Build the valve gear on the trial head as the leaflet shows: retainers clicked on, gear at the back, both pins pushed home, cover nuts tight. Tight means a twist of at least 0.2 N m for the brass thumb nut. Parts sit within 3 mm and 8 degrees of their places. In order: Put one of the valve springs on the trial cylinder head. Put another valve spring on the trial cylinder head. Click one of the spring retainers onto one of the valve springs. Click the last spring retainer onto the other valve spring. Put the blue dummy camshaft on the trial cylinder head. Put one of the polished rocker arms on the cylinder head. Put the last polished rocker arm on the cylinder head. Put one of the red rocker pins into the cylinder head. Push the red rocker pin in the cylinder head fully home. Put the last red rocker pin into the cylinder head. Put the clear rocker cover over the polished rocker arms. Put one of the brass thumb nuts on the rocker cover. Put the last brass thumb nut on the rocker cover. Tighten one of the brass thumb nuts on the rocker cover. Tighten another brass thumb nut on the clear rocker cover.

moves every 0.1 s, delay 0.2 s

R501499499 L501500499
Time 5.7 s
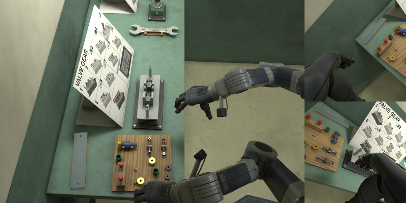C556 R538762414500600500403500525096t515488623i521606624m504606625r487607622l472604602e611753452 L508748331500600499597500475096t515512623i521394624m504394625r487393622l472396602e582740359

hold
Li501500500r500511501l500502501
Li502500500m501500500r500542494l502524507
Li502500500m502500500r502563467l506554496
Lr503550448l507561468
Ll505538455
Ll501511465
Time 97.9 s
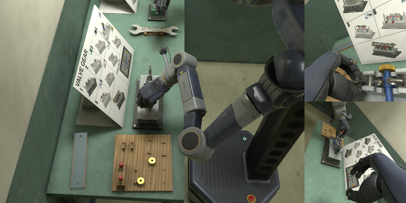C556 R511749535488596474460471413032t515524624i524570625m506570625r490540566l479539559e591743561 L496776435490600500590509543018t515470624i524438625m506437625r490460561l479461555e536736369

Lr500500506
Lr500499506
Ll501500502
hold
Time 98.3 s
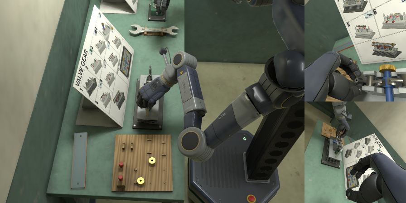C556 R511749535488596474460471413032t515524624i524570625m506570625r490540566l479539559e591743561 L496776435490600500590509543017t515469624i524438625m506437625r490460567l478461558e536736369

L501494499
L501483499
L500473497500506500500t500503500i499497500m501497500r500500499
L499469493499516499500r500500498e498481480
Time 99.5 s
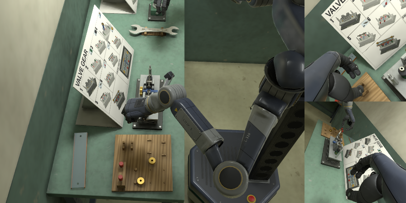C556 R511749535488596474460471413032t515524624i524570625m506570625r490540566l479539559e591744561 L486767407496600501594504465022t515472624i523435625m507434625r490459567l479461559e559720333

L484511463499524499500
L485511464500524500500
L485512463500525500500
L486512464499526499500
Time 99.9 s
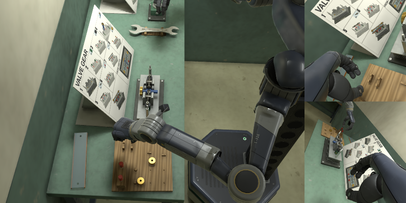C556 R511749535488596474460471413032t515524624i524570625m506570625r490540566l479539559e591744561 L479773390498600501574502433022t515472624i523435625m507434625r490459566l479461559e564716330

L488510471499523500500
L491507478499517500500
L496503488499509500500e489498506
Le495497502
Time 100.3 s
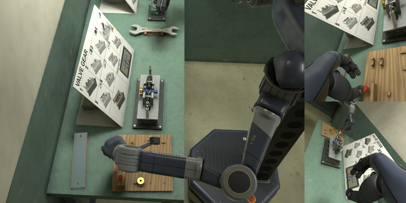C556 R511749535488596474460471413032t515524624i524570625m506570625r490540566l479539559e591744561 L474777378500600501551501414022t515472624i523435625m507434625r490459566l479461559e560721334

hold
hold
L502509500
L503518500
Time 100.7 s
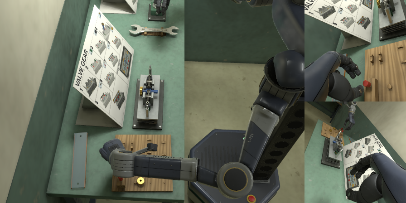C556 R511749535488596474460471413032t515524624i524570625m506570625r490540566l479539559e591744561 L473777376500600500546500411022t515472624i523435625m507434625r490459566l479461559e557720335

L503520500
L502517499
L501513500
L501508500e497501502
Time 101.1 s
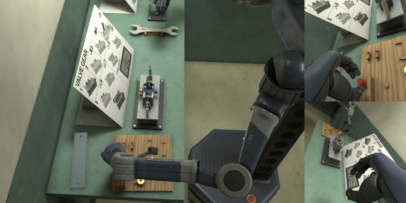C556 R511749535488596474460471413032t515524624i524570625m506570625r490540566l479539559e591743561 L474786376500600500546500411022t515472624i523435625m507434625r490459566l479461559e558725336

L501504500
hold
hold
hold
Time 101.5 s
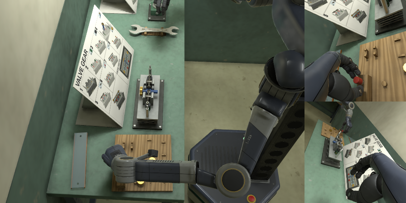C556 R511749535488596474460471413032t515524624i524570625m506570625r490540566l479539559e591744561 L473788376500600500546500411022t515472624i523435625m507434625r490459566l479461559e558725337

Lt500496500i500503500m500505500
hold
Lt500496500i500503500m500505500
Lt500496500i500503500m500505500
Li500503500m500505500
Lt500496500i500504500m500506500
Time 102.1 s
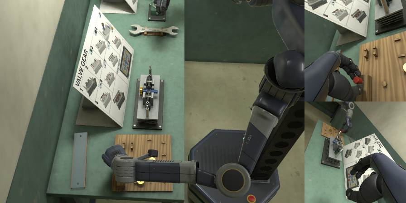C556 R511749535488596474460471413032t515524624i524570625m506570625r490540566l479539559e591744561 L473788376500600500546500411015t515468624i523438625m507439625r490459566l479461559e558725337

Lt500501500i500504500m499500499
Li500502500
Lt501492498m499505498r500500499
Lt501486496i499503499m500508498r500500497l500500498
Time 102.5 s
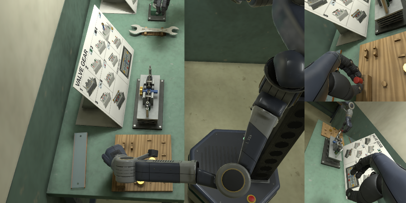C556 R511749535488596474460471413032t515524624i524570625m506570625r490540566l479539559e591744561 L473788376500600500546500411011t515468625i523441625m507443626r490459566l479461559e558725337

Lt501490498i500502499m500505499
Lt501491497i499504498m500505498r500500497l501500497
Lt501489497i499505498r500500497
Lt501488496m500506497r500500497l501500497
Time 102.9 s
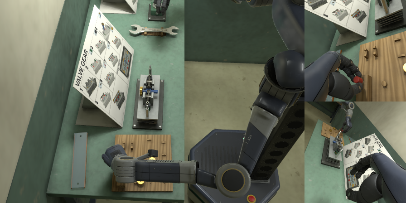C556 R511749535488596474460471413032t515524624i524570625m506570625r490540566l479539559e591744561 L473788376500600500546500411008t515466624i524441625m506444625r490459564l479461558e558725337

Lr500500497
L501494500r500500497l500500498
L501485500i499506498l500500498
L502477500t500489496r500499497
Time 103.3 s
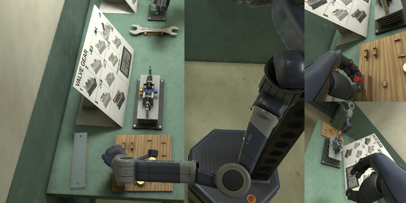C556 R511749535488596474460471413032t515524624i524570625m506570625r490540566l479539559e591744561 L473788376500600500546500411008t516465624i524441625m506444625r491460560l480461554e558725337

L502473500
L511474506497504503500t500487496i499507498m499507497r499499498l500499499e506486491
L526480517491510510500t500485495i499508497m499508496r499499499e518486485
L539487525487514515500t500484495e527490483
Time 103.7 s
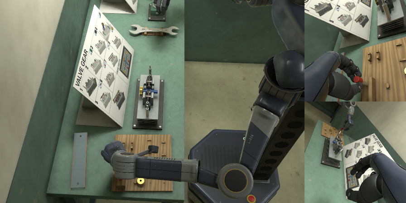C556 R511749535488596474460471413032t515524624i524570625m506570625r490540566l479539559e591744561 L474778376499600499546500411008t516465624i524441625m506444625r491459557l479461553e559720334

L546493528485516517500i498508497r500499499l500499499e527490485
L548496530484517518500r500499499e524487487
L548497531484517518500e519490491
L548498531484518518500e514494494
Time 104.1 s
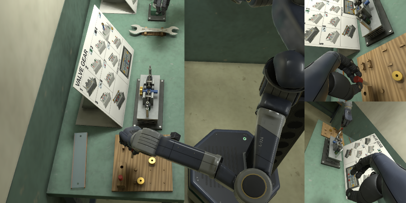C556 R511749535488596474460471413032t515524624i524570625m506570625r490540566l479539559e591744561 L490773387474595481527488404006t516465624i524441625m506445625r490458556l479459551e572715327

L547499530484518518500e509503498
L545500532484518518500
L540502536483519519500
L532503541483519520500
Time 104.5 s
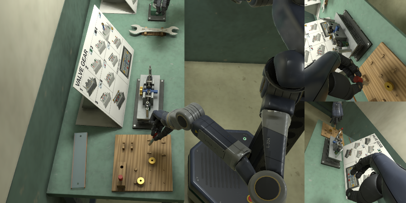C556 R511749535488596474460471413032t515524624i524570625m506570625r490540566l479539559e590744561 L509772400443577470507468406006t516464624i524441625m506445625r490458556l478459551e576716326

L524504545483519520500
L516506547483519520500
L510508549483518520500
L507509549484517519500e463534558
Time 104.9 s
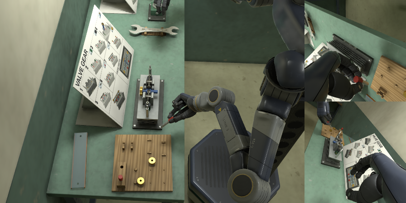C556 R511749535488596474460471413032t515524624i524570625m506570625r490540566l479539559e590743561 L521773420416548474493444418006t516464624i524441625m506445625r490458556l478459551e559733340

L506509549484517519500e473528557
L505510548484518519500
L503510547485518518500
L497510539489513513500t499485495r500499500l500499500
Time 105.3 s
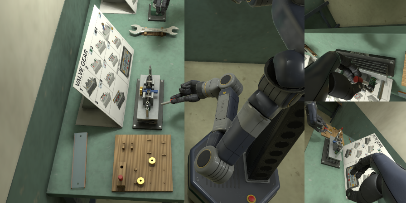C556 R511749535488596474460471413032t515524624i524570625m506570625r490540566l479539559e591743561 L522776443402516490493422438006t516464624i524441625m506445625r490458556l478459551e545745365

L491508526495506506500
L490505513
L495501504
hold
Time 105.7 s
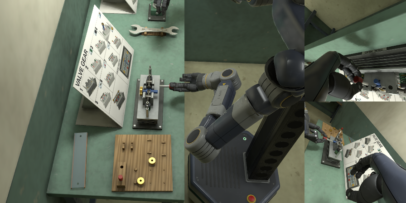C556 R511749535488596474460471413032t515524624i524570625m506570625r490540566l479539559e591743561 L520779459400500504498413450006t515464624i524441625m506445625r490457556l478458551e542748377

L501499499500501500500
hold
L500499499
L498498499
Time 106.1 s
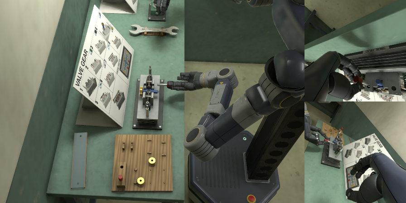C556 R511749535488596474460471413032t515524624i524570625m506570625r490540566l479539559e591743561 L519780459400500505497413450006t515464624i524441625m506445625r490457556l478458551e542748377

L496496500
L496496501
L497497501
L496499500
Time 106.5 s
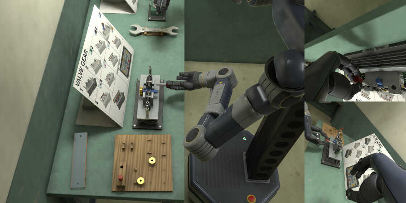C556 R511749535488596473460471413032t515524624i524570625m506570625r490540566l479539559e591743561 L517779460400500505497413450006t515464624i524441625m506445625r490457556l478458551e541747376

L496499499
L496499499
L497499499
L499499499500500500500
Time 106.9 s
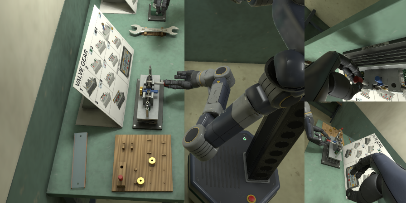C556 R511749535488596473460471413032t515524624i524570625m506570625r490540566l479539559e591743561 L515778460400500505497413450006t515464624i524441625m506445625r490457556l478458551e541746376

hold
hold
L496500499
L491500499
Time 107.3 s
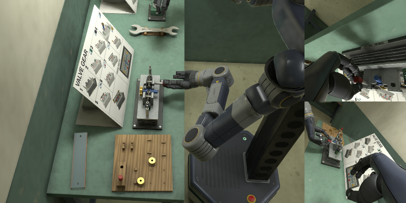C556 R511749535488596473460471413032t515524624i524570625m506570625r490540566l479539559e591743561 L515778460400501505497413450006t515464624i524441625m506445625r490457556l478458551e540746376

L487499500
L482499500
L481499499t501486495i498510496m500504498
L485500499t504488496i498512496m500500501
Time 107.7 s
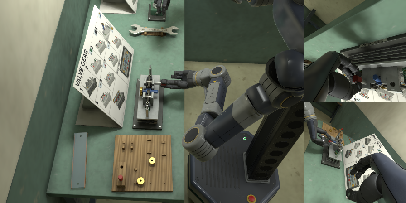C556 R512748535488596473460471413032t515524624i524570625m506570625r490540566l479539559e591743561 L510778461400501505497413450002t511462623i524440625m506451622r490457556l478458551e539745375

L493499498t504491497i499505499m500503500
Lt505490496m500504498
hold
L498499497t504490496i499506498m500505498
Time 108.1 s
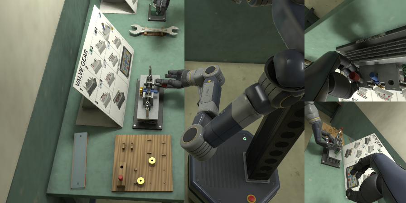C556 R511749535488596473460471413032t515524624i524570625m506570625r490540566l479539559e591743561 L507778461400501505497413450000t512458622i523444624m506449623r490457556l478458551e539744375

hold
Lt503495499i500503499m500501500r500501502l500501501
Lt503504501i500498500m500495501r500501503l501502503
Lt502510503i500495501m500490502r500502508l501502507
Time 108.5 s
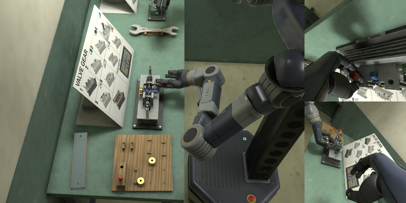C556 R511749535488596473460471413032t515524624i524570625m506570625r490540566l479539559e591743561 L507778461400501505497413450000t513458622i523444625m506449624r490457556l478458551e539744375

Lt503511503i500495501r500502507l501501504
Lt501509502m500494501
Lt501504500r500500502l500500502
Lt500501500r500500502l500501502
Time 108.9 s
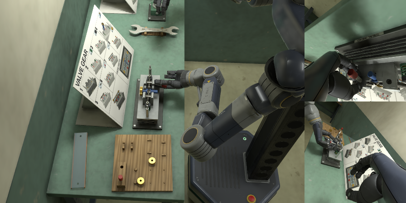C556 R511749535488596474460471413032t515524624i524570625m506570625r490540566l479539559e590743561 L506778460400501505497413450014t515468625i523439625m506439626r490460564l479460557e539743374

Lt500499500l500500502
hold
Ll500500501
Li501499500
hold
L502500499t500502500i500498500m500498500
L504501497500503504500
L506503495501506508500
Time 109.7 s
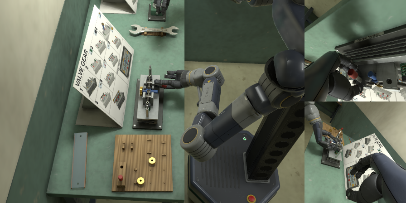C556 R511749535488596473460471413032t515524624i524570625m506570625r490540566l479539559e591743561 L506778460400501505497413450016t515468625i524438626m506438626r490460566l478461559e539744374

L508503494501506509500
L507502494501506509500
L505501497
hold
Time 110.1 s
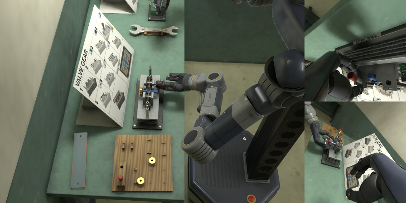C556 R511749535488596473460471413032t515524624i524570625m506570625r490540566l479539559e591743561 L509779459401490513503414450019t515470625i524436626m506436626r490460566l478461559e539742371

L501500499
hold
hold
hold
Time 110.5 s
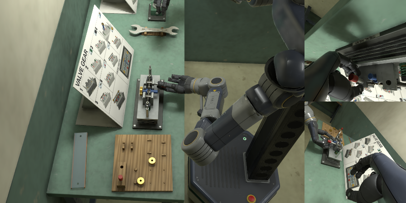C556 R511749535488596473460471413032t515524624i524570625m506570625r490540566l479539559e591743561 L509779459402487515504414449019t515470625i524436626m506436626r490460566l478461559e539742370

hold
L500499498
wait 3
L504500499t500502500i500499500m500498500
L507501500
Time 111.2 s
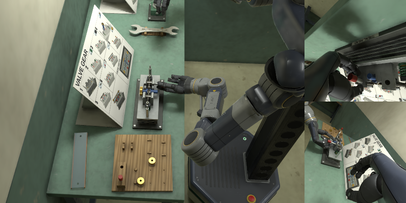C556 R511749535488596474460471413032t515524624i524570625m506570625r490540566l479539559e591743561 L509779459402487515504414449019t515470625i524436626m506436626r490460566l478461559e539742370

L508502500500501500500i500499500m500499500
L509502499
L509501498
L509500497
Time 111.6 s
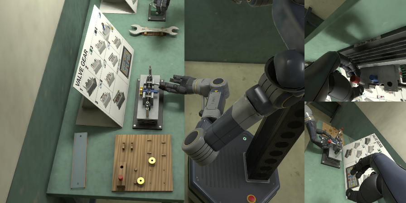C556 R511749535488596473460471413032t515524624i524570625m506570625r490540566l479539559e591743561 L511780459402487515504414450022t515472625i524435626m506434626r490460566l478461559e540743371

L506500498
hold
hold
Lt500494500i500505500m500505500
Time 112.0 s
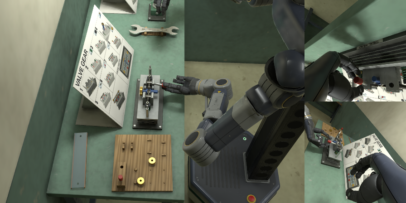C556 R511749535488596474460471413032t515524624i524570625m506570625r490540566l479539559e591743561 L514780458402487515503414449022t515472625i524435626m506435626r490460566l478461559e540744371

Lt500493500i500506500m500506500
Li500506500m500506500
Lt500494500i500506500m500506500
Lt500499499i500502499m500506499
Lm500506499
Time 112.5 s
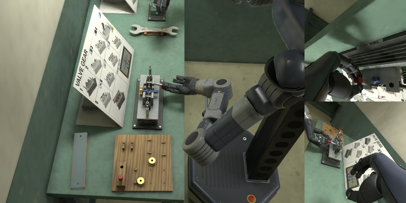C556 R511749535488596474460471413032t515524624i524570625m506570625r490540566l479539559e591743561 L514780458402487515504414449011t515467625i524440626m506441626r490460566l478461559e540744371

Lt501491497i499505498m500503498r500500499
Lt501483495i499508498m500504497r500500497l501500497
L501499499500499500500
L501497501500496496500i498508498r500500497
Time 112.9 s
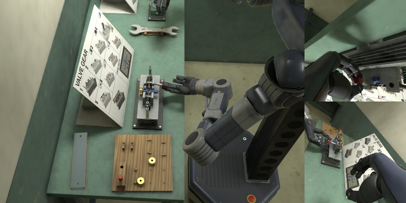C556 R511749535488596473460471413032t515524624i524570625m506570625r490540566l479539559e591743561 L514780459402487515503414449009t515467625i524442625m506444626r490460566l478461559e540744371

L502495503499493492500m499505498r500500497l501499497
L501494503499493492500r500500497
L500495503500494493500t502487496i498509497r500500497
L499497501r500500497l500500498
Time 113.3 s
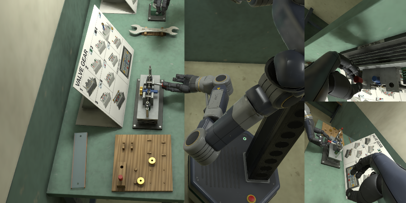C556 R511749535488596474460471413032t515524624i524570625m506570625r490540566l479539559e591743561 L514779459400495508500413450007t514465624i524441626m506443625r490460562l479460555e542747374

L498499499
Lt502485495i498510496m500506497r500499497l500500498
L500499499t502484495i497511496l500499498
Lt503482494i497511496m500507497
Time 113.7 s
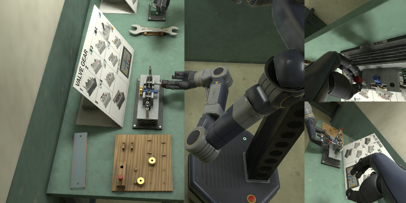C556 R511749535488596473460471413032t515524624i524570625m506570625r490540566l479539559e591743561 L513779460400500504498413450007t515465624i525442626m506444625r491460559l479460553e542748375

Lr499499499
Ll500499499
Li498512496r499498499
L498499499
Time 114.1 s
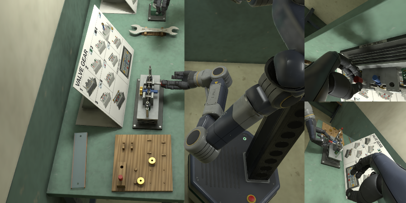C556 R511749535488596473460471413032t515524624i524570625m506570625r490540566l479539559e591743561 L513778460400500504498413450007t515464624i524442626m506444625r490459557l479459551e542747375

L493499499
L490500499
L489500500
L489499500
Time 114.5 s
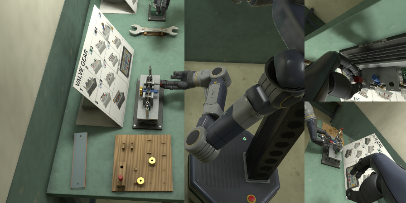C556 R511749535488596474460471413032t515524624i524570625m506570625r490540566l479539559e591743561 L511778460400500504498413450006t515464624i525442626m506444625r490457556l478458550e541747374

L492499499
L495499499
hold
hold
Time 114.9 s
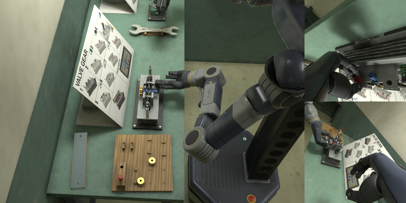C556 R511749535488596474460471413032t515524624i524570625m506570625r490540566l479539559e591743561 L507778460400500504498413450006t515464624i525442626m506444625r490457556l478458550e541745374

hold
Lt502486496i497509497m500505498
Lt501495499i499503499m500502499
Lt500501500i500499500m500499500
Lt500502500i500498500m500498500
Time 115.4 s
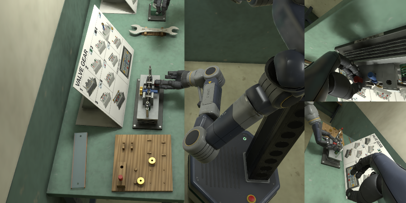C556 R511749535488596473460471413032t515524624i524570625m506570625r490540566l479539559e591743561 L506778460400500504498413450007t515465625i525442626m506444625r490457556l478458550e541745374

Lt500503500i500497500m500497500
Lt500504500i500496500m500496500
Li499494499m500493500r500502504l500501503
L501500499m500495500r500501504
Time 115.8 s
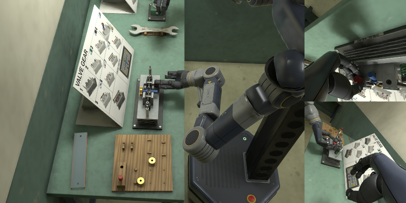C556 R511749535488596474460471413032t515524624i524570625m506570625r490540566l479539559e591743561 L506778460400499504498413450012t515468625i525439626m507441625r490457556l478458550e541745374

Lr500502507l501502506
Li500501500l500501503
L503500499r500500503
L511499498r500500502l500500502
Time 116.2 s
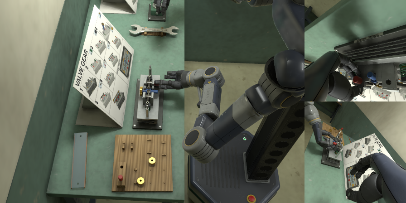C556 R511749535488596474460471413032t515524624i524570625m506570625r490540566l479539559e591743561 L506778460400499504498413450020t515470625i524434625m507436625r490459562l479460555e541745374

L519496498501499499500t500501499i500499500m500499500r500500502
L518480499504495494500r500500502
L511464498508491488500t500501500l501500502
L500460488512487483500r500500501
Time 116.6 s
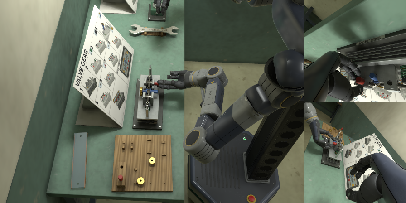C556 R511749535488596474460471413032t515524624i524570625m506570625r490540566l479539559e591743561 L510778460400500504498414450020t515470625i524436625m507435625r490459564l478460557e541747374

L490464475515484481500
L483476463514484482500
L480489455513486483500
L479495452513487484500
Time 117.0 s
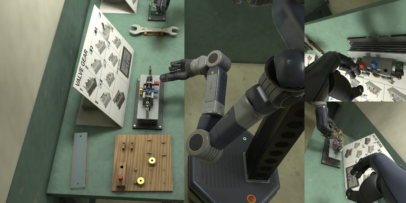C556 R511749535488596473460471413032t515524624i524570625m506570625r490540566l479539559e591743561 L510762452405528485489428431022t515471625i524434625m507435625r490459566l479460559e547750370

L479497452512487484500
L479497452512486484500
L478498453512486484500
L478502452512487483500
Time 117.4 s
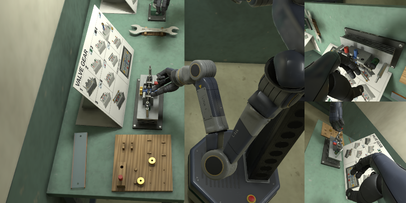C556 R511749535488596474460471413032t515524624i524570625m506570625r490540566l479539559e591743561 L501761430420555476489446417022t515471625i524434625m507435625r490459566l479460559e559751357

L478505452512487483500
L478508452512487484500
L478511453512487484500
L478512453512487484500
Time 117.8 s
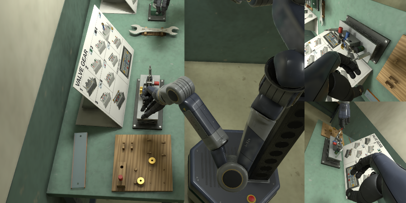C556 R511749535488596473460471413032t515524624i524570625m506570625r490540566l479539559e591743561 L492763409442577474496466406022t515471625i524434625m507435625r490459566l479460559e565750351

L478512453512487484500
L478513453512487483500
L479513453511487483500
L479513453511487484500
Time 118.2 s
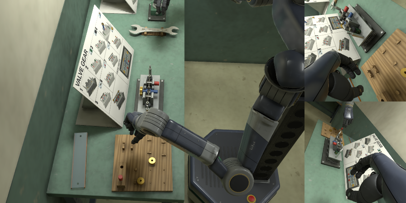C556 R511749535488596474460471413032t515524624i524570625m506570625r490540566l479539559e591743561 L483769388469593482509484402022t515471625i524434625m507435625r490459566l479460559e563747349

L479513455511487485500
L484510464508490488500
L490507475505493492500
L496503487503496496500
